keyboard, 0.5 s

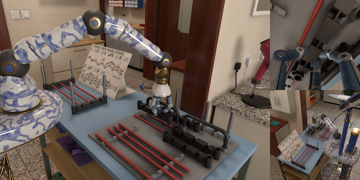R 127 488 876, 0 100 0, 75 0 67, 23, tips 0 -26 147, 11 12 143, -11 12 143. Base. Camera 1366, 1 40 92, 100 -2 0

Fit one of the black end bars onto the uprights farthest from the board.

> a65 r66 w43 i1 e15 x15 index 0 -1 0 middle -1 -1 1
